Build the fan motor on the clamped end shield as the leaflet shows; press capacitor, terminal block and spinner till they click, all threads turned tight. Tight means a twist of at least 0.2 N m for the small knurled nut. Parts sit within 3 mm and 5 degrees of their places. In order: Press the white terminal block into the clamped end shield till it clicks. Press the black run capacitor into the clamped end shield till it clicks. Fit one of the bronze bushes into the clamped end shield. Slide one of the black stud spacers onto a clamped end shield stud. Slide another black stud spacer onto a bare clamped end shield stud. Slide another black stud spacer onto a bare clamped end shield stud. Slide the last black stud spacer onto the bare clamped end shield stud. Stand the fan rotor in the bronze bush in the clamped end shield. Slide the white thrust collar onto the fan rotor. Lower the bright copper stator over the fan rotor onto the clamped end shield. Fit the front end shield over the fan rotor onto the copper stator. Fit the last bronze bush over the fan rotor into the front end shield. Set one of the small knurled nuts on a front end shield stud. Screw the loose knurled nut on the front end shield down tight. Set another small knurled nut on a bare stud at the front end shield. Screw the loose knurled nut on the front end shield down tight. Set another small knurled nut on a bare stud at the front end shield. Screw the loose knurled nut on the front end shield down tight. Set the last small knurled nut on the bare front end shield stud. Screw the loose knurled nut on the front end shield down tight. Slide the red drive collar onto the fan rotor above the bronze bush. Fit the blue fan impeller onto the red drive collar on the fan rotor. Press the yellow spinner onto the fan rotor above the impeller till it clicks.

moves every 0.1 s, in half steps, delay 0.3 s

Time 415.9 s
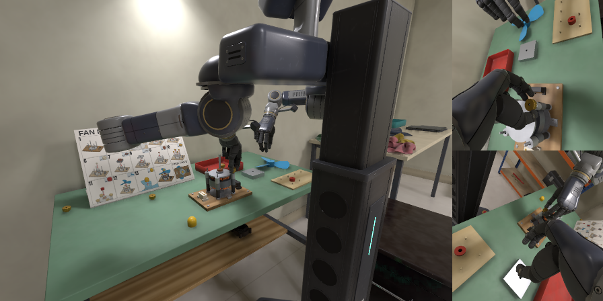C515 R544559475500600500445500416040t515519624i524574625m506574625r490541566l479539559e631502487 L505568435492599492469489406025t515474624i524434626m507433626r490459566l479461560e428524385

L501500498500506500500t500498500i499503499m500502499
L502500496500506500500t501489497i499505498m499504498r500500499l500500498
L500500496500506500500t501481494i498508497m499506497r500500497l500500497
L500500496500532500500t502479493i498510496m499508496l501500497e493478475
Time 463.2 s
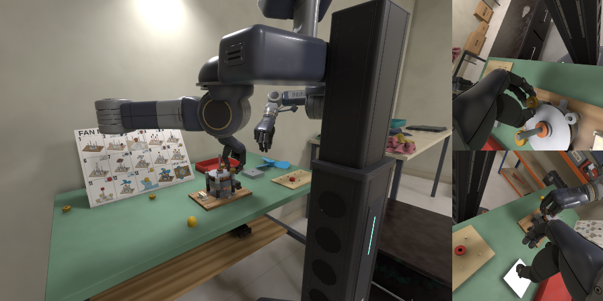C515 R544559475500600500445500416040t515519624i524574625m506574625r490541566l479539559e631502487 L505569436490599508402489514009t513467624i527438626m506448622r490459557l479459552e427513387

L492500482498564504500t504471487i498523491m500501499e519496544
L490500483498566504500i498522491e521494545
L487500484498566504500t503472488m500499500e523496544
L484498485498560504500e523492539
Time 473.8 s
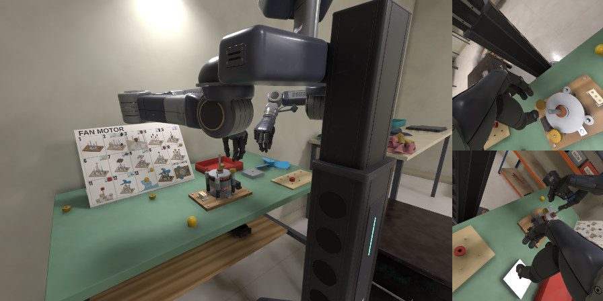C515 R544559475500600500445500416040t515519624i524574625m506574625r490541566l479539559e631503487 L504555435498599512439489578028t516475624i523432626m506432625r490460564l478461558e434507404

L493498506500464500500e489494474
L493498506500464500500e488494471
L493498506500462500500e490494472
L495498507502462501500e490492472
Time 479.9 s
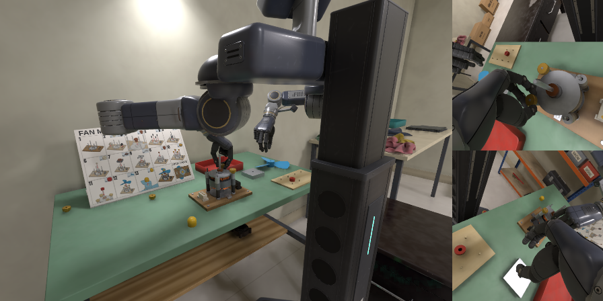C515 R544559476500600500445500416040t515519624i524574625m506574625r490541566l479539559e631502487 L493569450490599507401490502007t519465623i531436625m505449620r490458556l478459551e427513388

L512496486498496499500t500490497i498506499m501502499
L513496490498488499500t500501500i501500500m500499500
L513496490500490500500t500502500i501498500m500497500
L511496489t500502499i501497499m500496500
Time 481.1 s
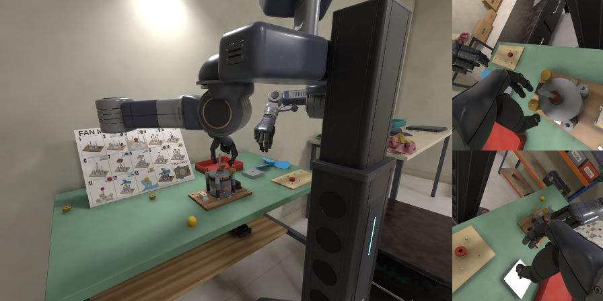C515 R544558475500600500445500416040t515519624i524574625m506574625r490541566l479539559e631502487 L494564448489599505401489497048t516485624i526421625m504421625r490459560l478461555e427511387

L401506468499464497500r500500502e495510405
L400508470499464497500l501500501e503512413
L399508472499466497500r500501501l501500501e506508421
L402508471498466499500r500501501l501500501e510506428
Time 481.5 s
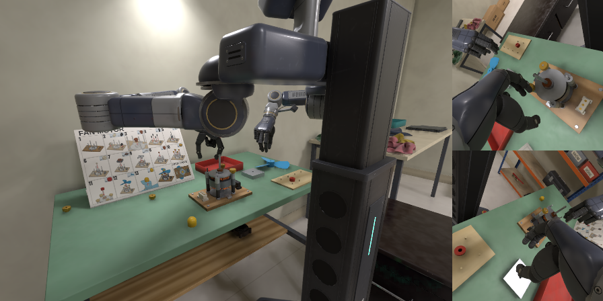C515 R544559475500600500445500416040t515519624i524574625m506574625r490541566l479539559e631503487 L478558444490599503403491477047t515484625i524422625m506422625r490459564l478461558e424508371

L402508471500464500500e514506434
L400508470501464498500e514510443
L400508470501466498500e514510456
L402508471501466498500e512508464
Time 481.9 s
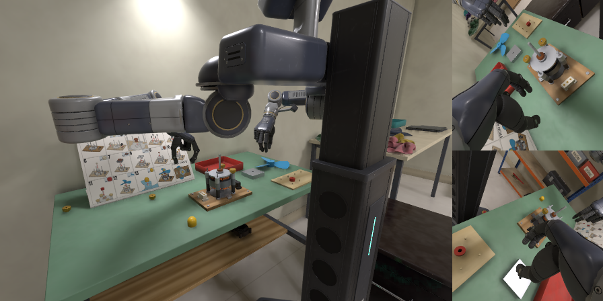C515 R544559475500600500445500416040t515519624i524574625m506574625r490541566l479539559e631503487 L456560437492600500412493452047t515484625i524422625m506422625r490460566l479461559e425510352

L401506473500464500500e511506472
L402506471500464500500e510506476
L400506470501464498500e508502481
L400508470501464498500e505504489
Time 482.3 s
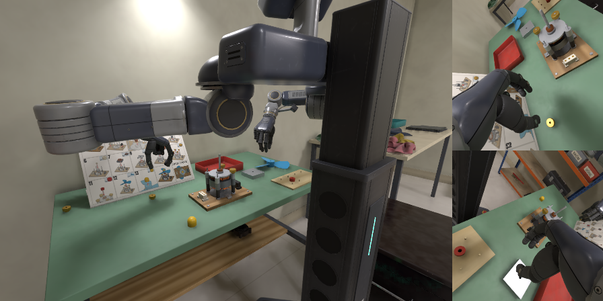C515 R544559475500600500445500416040t515519624i524574625m506574625r490541566l479539559e631503488 L433562431494600498428495431047t515484625i524422625m506422625r490460566l479461559e429513341

L402506471503466499500e502500494
L402508471503466499500
L402506471502464501500
L402506471500464500500
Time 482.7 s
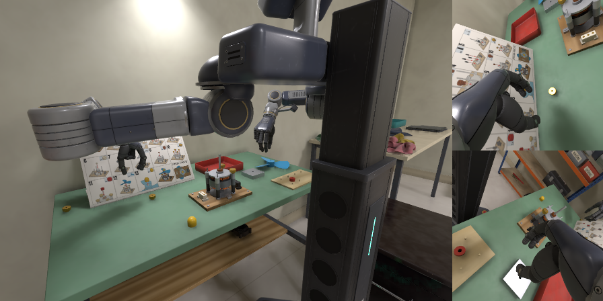C515 R544559475500600500445500416040t515519624i524574625m506574625r490541566l479539559e631503488 L411564425497600497450496413047t515484625i524422625m506422625r490460566l479461559e430514337

L402506471500464500500e492500519
L404508472502466501500e491496522
L404512472502466501500e491502529
L407522473502466501500e487510538
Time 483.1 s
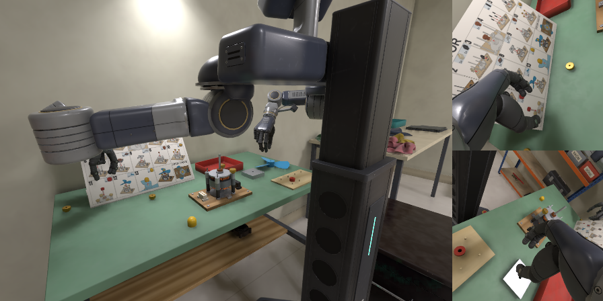C515 R544559475500600500445500416040t515519624i524574625m506574625r490541566l479539559e631503488 L389565418499600498475498403047t515484625i524422625m506422625r490460566l479461559e430515338

L421546477502472501500e490522541
L440566482502480501500e493532543
L467566491502488501500e495530535
L488552497e500526522
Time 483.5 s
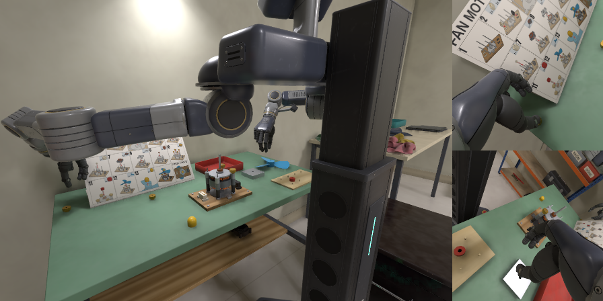C515 R544559475500600500445500416040t515519624i524574625m506574625r490541566l479539559e631503487 L367569412500600499501499400047t515484625i524422625m506422625r490460566l479461559e428516344

L501526498499498502500
L504506500
hold
L502498501
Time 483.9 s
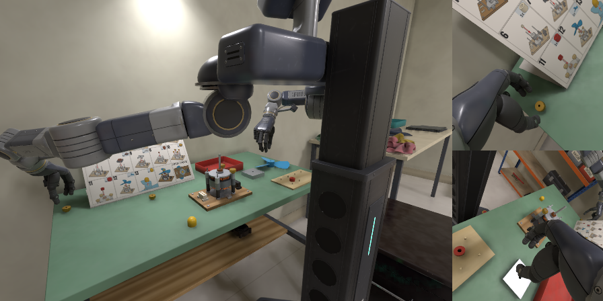C515 R544559475500600500445500416040t515519624i524574625m506574625r490541566l479539559e631503488 L358583410501600500512500401047t515484625i524422625m506422625r490460566l479461559e427522351

L502502501t500496500i500504500m500504500
L501514503t500495500i500505500
L502526505t500495500i500505500m500505500
L502530505t499495500i500505500m500505500
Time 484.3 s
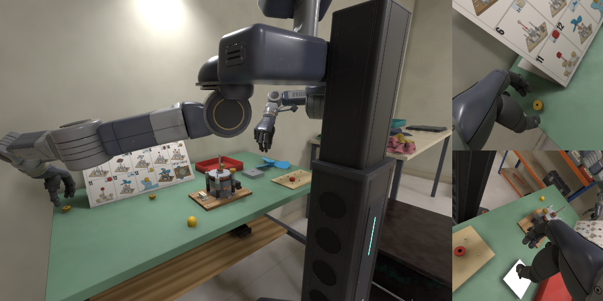C515 R544559475500600500445500416040t515519624i524574625m506574625r490541566l479539559e631503487 L358584410500600500512500401047t515484625i524422625m506422625r490460566l479461559e427523351

L501528503t499495500i500505500m500504500
L502522501t500495500i500505500m500505500
L503516499t500495500i500505500m500504500
Lt500495500i500505500m500504500
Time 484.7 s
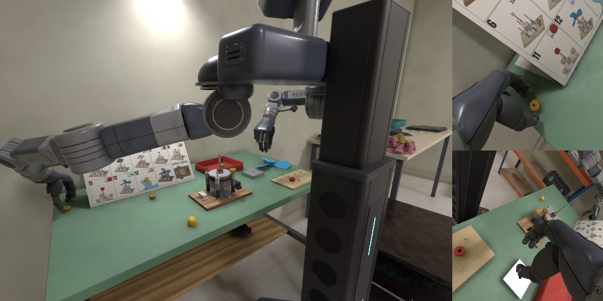C515 R544559475500600500445500416040t515519624i524574625m506574625r490541566l479539559e631503488 L358589411500600500512500401036t515479625i524428625m506428625r490460566l479461559e427526353

L503500499t500495500i500505500m500504500
Lt500495500i500505500m500504500
Lt500499500m500505500
Li500500499m500505500
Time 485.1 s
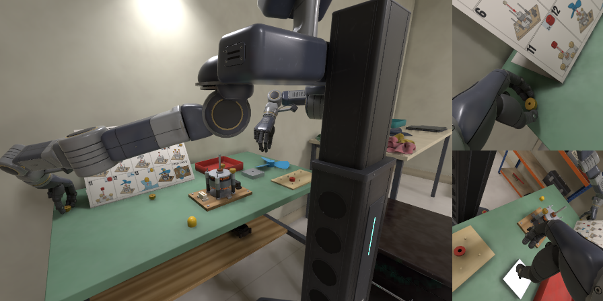C515 R544559475500600500445500416040t515519624i524574625m506574625r490541566l479539559e631503487 L358593411500600500512500401024t515473625i524435625m506433625r490460566l479461559e427528355

Lt500494498i499503499m500501499
Lt501488497i499504499m500501499r500500498l500500499
L503494499i499505499r500500497l500500497
L503472499m500503499l501500497
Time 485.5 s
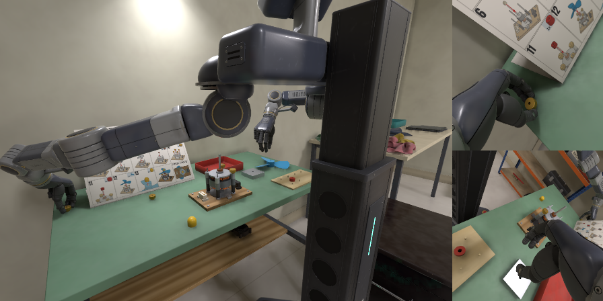C515 R544559475500600500445500416040t515519624i524574625m506574625r490541566l479539559e631503488 L358593411500600500512500401019t515472625i524438626m506438626r490460566l479461559e427528355

L504448500t501491498i499506498m500504498r500500497
L521424502499498502500m500505498r500500497l501499498e504460454
L542412508500494500500
L568430513500490500500r500500497l500500498
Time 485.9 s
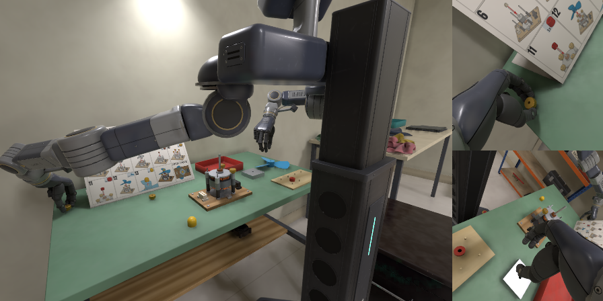C515 R544559475500600500445500416040t515519624i524574625m506574625r490541566l479539559e631503488 L358590411500600500512500401018t515469624i524437626m506436625r490460563l479461557e427527354

L588456518500488500500t502488496i499506498l500500498
L599472521501486498500t502487496m500505498r500499497l500500498e527468433
L606478526503484499500l500499498e524458445
L611480525503484499500r500499498
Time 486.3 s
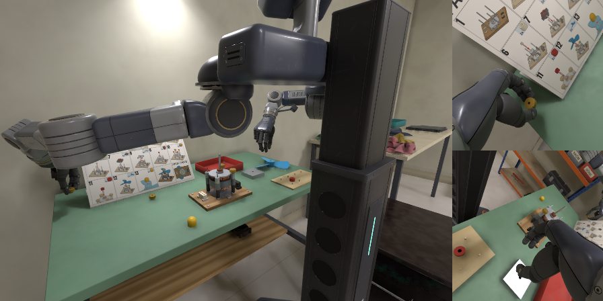C515 R544559475500600500445500416040t515519624i524574625m506574625r490541566l479539559e631503487 L366574412499600499517499401017t515470625i524438625m506437625r490460560l479460555e429518340

L611480524501486498500r500499498l500499499
L609480523501486498500e518442477
L609480525501484498500e513434490
L609480525501484498500t501488497r499498499l500499499
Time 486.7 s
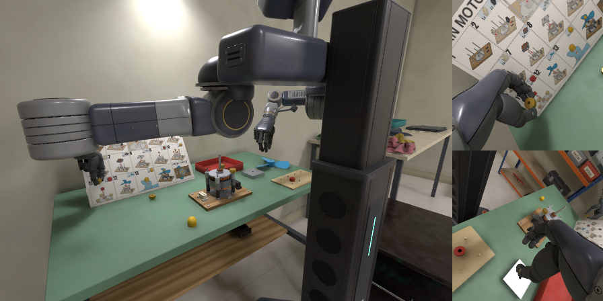C515 R544559475500600500445500416040t515519624i524574625m506574625r490541566l479539559e631503488 L389569418499600500528500404017t515469624i524438625m507437625r490459558l478459552e435510327

L609480523501484498500
L609480523501484498500e497474514
L608480522501484498500e488494525
L605480523500482500500e477496536
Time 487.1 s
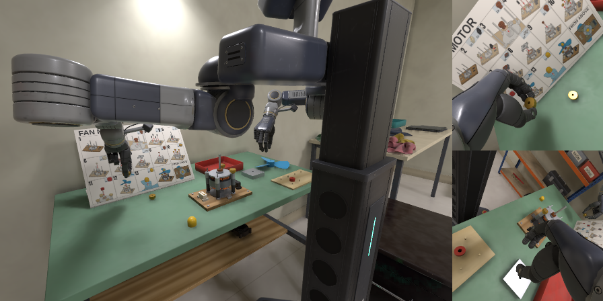C515 R544559475500600500445500416040t515519624i524574625m506574625r490541566l479539559e631503488 L412565423499600500539500408017t515469624i524438625m507437625r490458556l478458551e439497324

L605480523500482500500e466512553
L605480523501484498500e461518570
L605480523501484498500e455524596
L605480523500484500500e454520628
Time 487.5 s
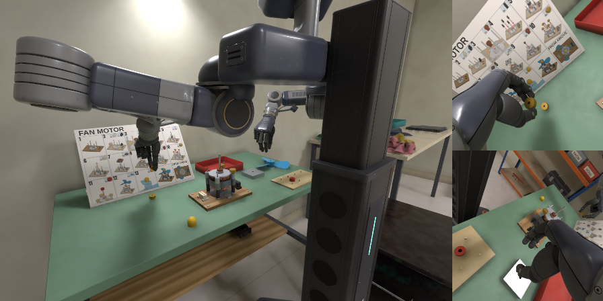C515 R544559475500600500445500416040t515519624i524574625m506574625r490541566l479539559e631503488 L436561428499600500550500413017t515469624i524438625m507437625r489457556l478458551e436493329

L606482521498484499500e465508656
L606492521499484497500e487496676
L599506521499484497500e509492679
L568526514500488500500
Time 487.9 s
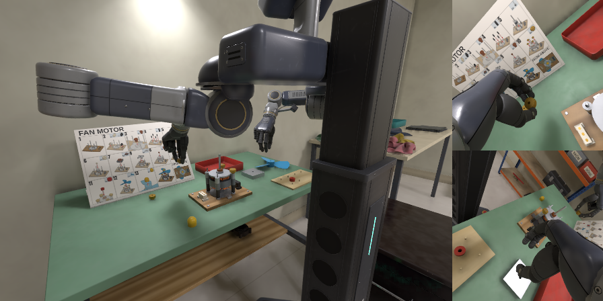C515 R544558475500600500445500416040t515519624i524574625m506574625r490541566l479539559e631503488 L459557433499600500560501420017t515469624i524438625m507437625r489457556l478458551e427497349

L533542505
L512532498
L502512496
hold
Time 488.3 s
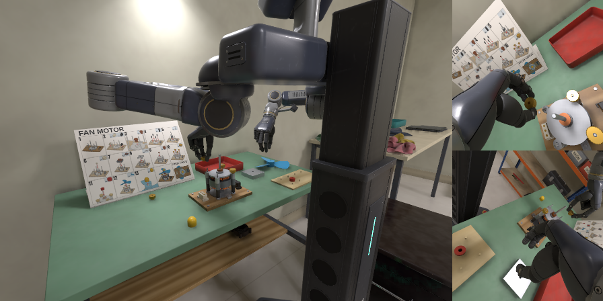C515 R544559475500600500445500416040t515519624i524574625m506574625r490541566l479539559e631503488 L478558438499600500568500427017t515469624i524438625m507437625r489457556l478458551e427497384

hold
L502502496
L502504496503500499500
L502506496
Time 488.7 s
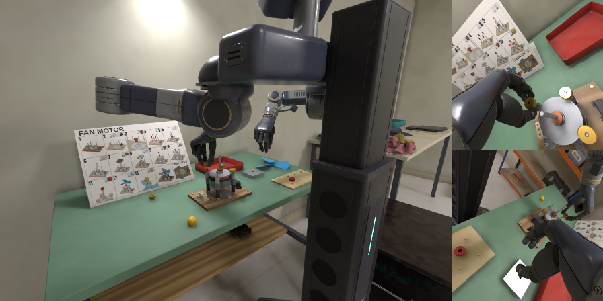C515 R544559475500600500445500416040t515519624i524574625m506574625r490541566l479539559e631503487 L479563438499600500569500427017t515469624i524438625m507437625r489457556l478458551e428499388

L500508496
L499508497t502488497m499506498
L501506498
hold
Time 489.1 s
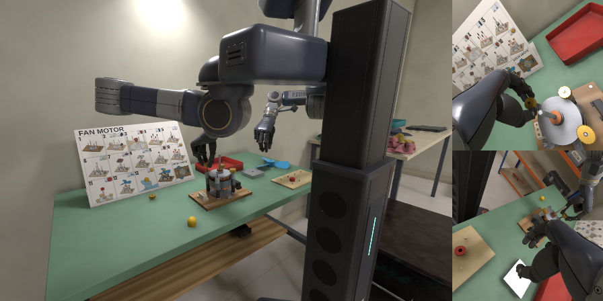C515 R544559475500600500445500416040t515519624i524574625m506574625r490541566l479539559e631503488 L480564438500600501569501427017t515469624i524438625m507437625r489457556l478458551e427500387

hold
hold
L501504498t502484495i499508498m500508497
L501510498t502483495i499509498
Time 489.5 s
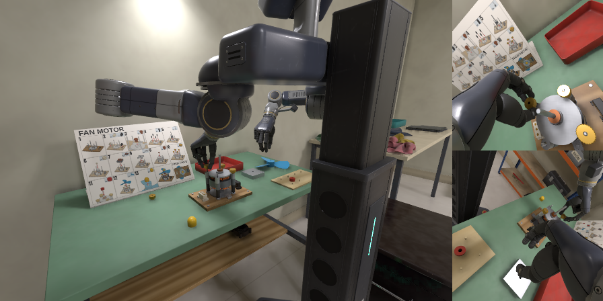C515 R544559475500600500445500416040t515519624i524574625m506574625r490541566l479539559e631503488 L480565438500600501569501427017t515469624i524438625m506437625r489457556l478458551e427501387

L501512498m500508496
L501510498500506500500t502482494e497496492
L499506497500542500500e488480433
L499502497500582500500
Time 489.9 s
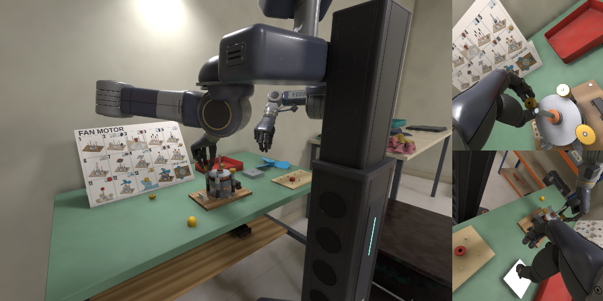C515 R544559475500600500445500416040t515519624i524574625m506574625r490541566l479539559e631503488 L480567438500600501569501427016t515469624i524438626m506437625r489457556l478458551e427502388

L500500496502590501500e494468355
L500500496502578501500e507476388
L499500497500570500500e508498411
L499500497500566500500e507504429
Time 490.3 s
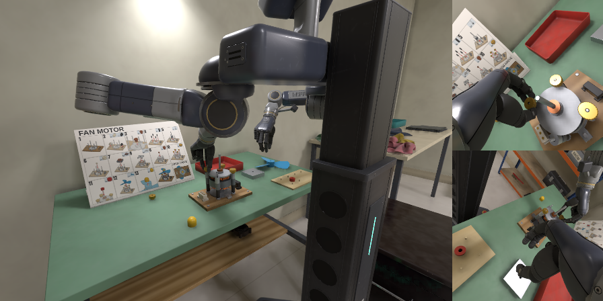C515 R544559475500600500445500416040t515519624i524574625m506574625r490541566l479539559e631503488 L480568438500600500535500406016t516469624i525439626m506438624r489457556l478458551e425499373

L499500497501562498500e506514453
L499500497501560498500e504516474
L498500499500560500500
L498500499500564500500t501484495i498509497e494558498
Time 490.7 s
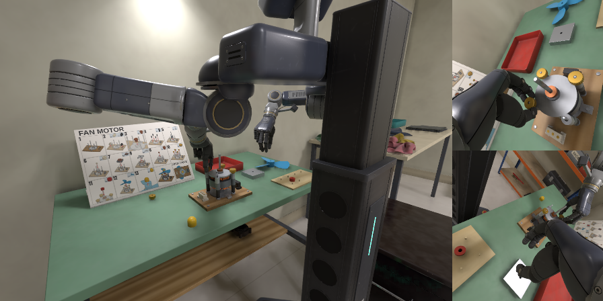C515 R544559475500600500445500416040t515519624i524574625m506574625r490541566l479539559e631503488 L479568438500600500483500401016t516469624i525438626m506437624r489457556l478458551e426496354

L499500502500572500500e490616509
L498500499501578498500e496634526
L498500499500590500500
L498500499499604502500
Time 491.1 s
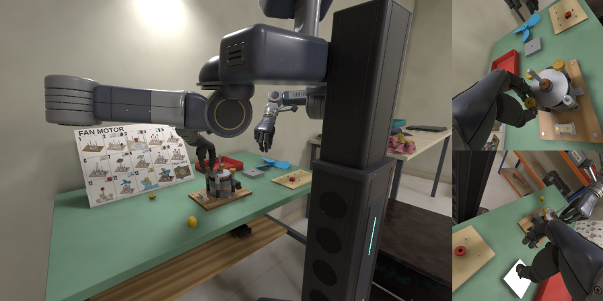C515 R544559475500600500445500416040t515519624i524574625m506574625r490541566l479539559e631503488 L479568438500600500440500420016t517469624i525438626m506437624r489457556l478458551e426502350

L500500500499614502500t499484495i498511496
L499500502498616499500e503502620
L500500500498586499500
L500500500500540500500
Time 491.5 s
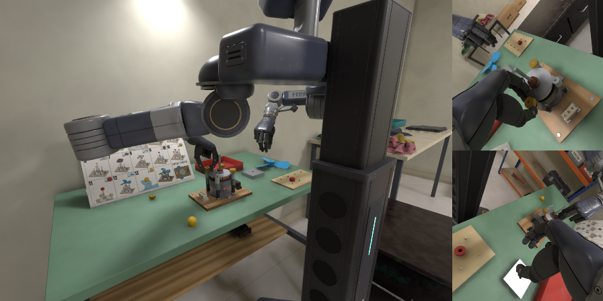C515 R544559475500600500445500416040t515519624i524574625m506574625r490541566l479539559e631503488 L479568438500600500402500478016t517468624i525437626m506437624r489457556l478458551e425521362

hold
hold
Lt498485495
hold
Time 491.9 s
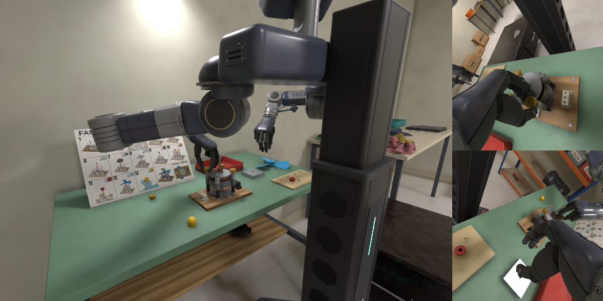C515 R544559475500600500445500416040t515519624i524574625m506574625r490541566l479539559e631503488 L479568439502600499404502527015t517468624i526436626m505438624r489457556l478458551e426522379

R494498493500496500500t500505500i500495500m500495500 L500498496t499492498i498507498m501504499
R482494486502490501500 Lt500499500i500501500m500501500
R464490477502482501500t500505500e450490534 L500496496t500501500i500499500m500499500
R449486466503472499500m500499500e427484546 Lt500502500i500497500m500497500
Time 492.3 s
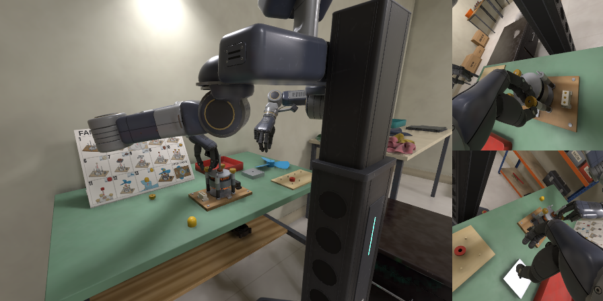C515 R544559475500600500445500416039t515519624i524574625m506574625r490541566l479539559e631503487 L479568438501600499404502527015t517468624i526437626m505438624r489457556l478458551e426522380

R440484461504466500500t501506499i499497500m500497500r500500498l500501498e409490549 L500488496t500503500i500496500m500496500
R437484459504466502500t500501500i500499500m500499500r500499500l501500500e400490544 L502472496t500503500
R437482457504466502500t500504499i499497499m500497499r500500499l501500500 L502448494m500497499e498470506
R439482458504466502500t500498500i500501500m500501500r500500501l500500501 L502422494e497456507
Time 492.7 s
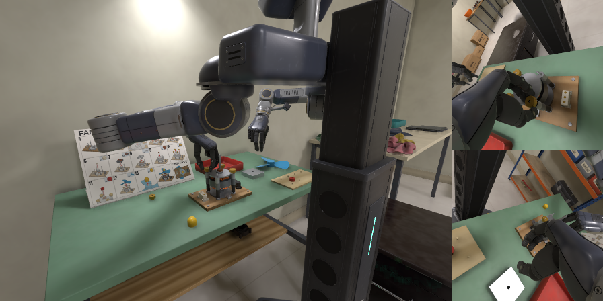C515 R535556470500600502460502408029t515525624i524569625m506569625r490541566l479539559e621501494 L479567439501600499404501528020t517470624i526433626m505436625r489457556l478458551e426522380

R439484460504466502500 L492416484500496500500e495458491
R439484460504466502500 L466436462499488502500t499501500i499500499m501500500r500502504l501502503e491472449
R436484461503466503500 L443466443500482500500t499502500m501500501r500501504l500501503e493490417
R437484459503466503500 L431496431500478500500i498500500m501500501r500502507l500501503e498506398
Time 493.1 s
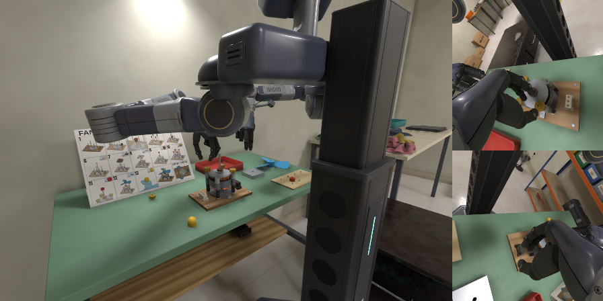C515 R521553461499600504486504401025t515527624i523567625m506567625r490540566l479539559e599498502 L479554438501600500404501528025t517472624i526431626m505433624r489457556l478458551e425516380

R437484457504466502500 L429514426500476500500t499501500r500500504l501503504e507516393
R439482460504466502500 L429518426500476500500i499501500r500500503l501502504e516520392
R440484463503466503500 L428516428499476502500r500500502e523516401
R440486463501466503500 L430516428499476502500r500500502e528498410
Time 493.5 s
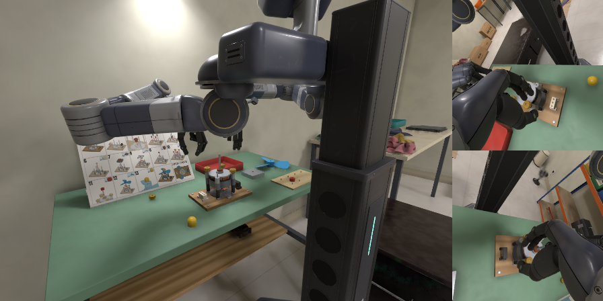C515 R507550453496600506512506401028t515526624i524568625m506568625r490540566l478539559e576497503 L466549425501600500401501514027t516474624i524431626m506432625r490459561l478459554e424513364

R440490463501466503500 L430518428499476502500r500500502l500500502e533484414
R440500463503466503500 L430516428499476502500e535484424
R447526466503470503500 L430516428500478500500r500501501e534470432
R457558472501476503500 L430518428500478500500
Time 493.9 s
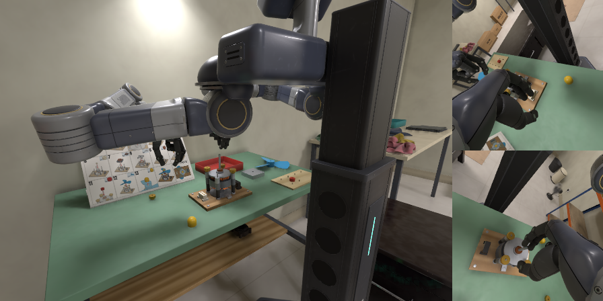C515 R492546445494600506537508408028t515526624i524568625m506568625r490540566l478539559e554496497 L449553409501600500400501495026t515474624i524432625m506432625r490459564l478461558e429515340

R473570482501484503500e460538475 L437514438499478502500e528494457
R488560493501492503500e479526487 L452510453499484502500e521496474
R499540497e494518498 L473506470499490502500e510498487
R504518500 L491502485
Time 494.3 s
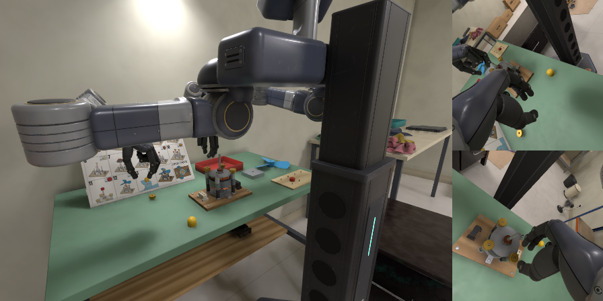C515 R481555438491599505556510418028t515526624i524568625m506568625r490540566l478539559e537501488 L433557393501600501403501477026t515474624i524432625m506432625r490460566l478461559e437512324

hold
hold
hold
hold
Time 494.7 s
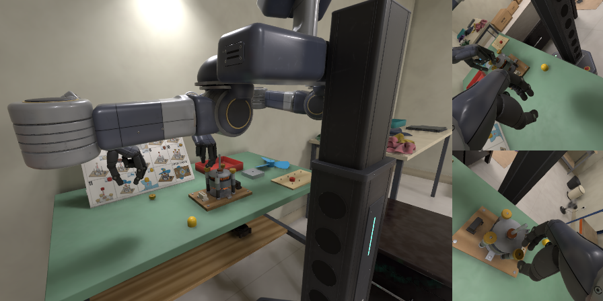C515 R480562437490599506557510419028t515526624i524568625m506568625r490540566l478539559e534505487 L428559388500600501404500471026t515474624i524432625m506432625r490460566l478461559e441511320

L504498502
R506498500 L506496502
L506496502
L504498502
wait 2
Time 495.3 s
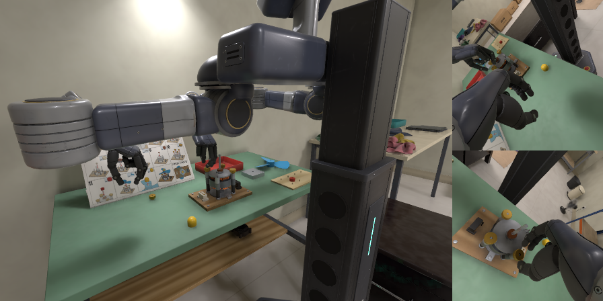C515 R480562437490599506557510419028t515526624i524568625m506568625r490540566l478539559e535505487 L428558388500600500404500471026t515474624i524432625m506432625r490460566l478461559e441511320

R503510499t500502500i500498500m500498500
R504520500i500499500m500499500
R504524500i500499500m500498500
R504522500t500502500i500499500
R503514499t500500501
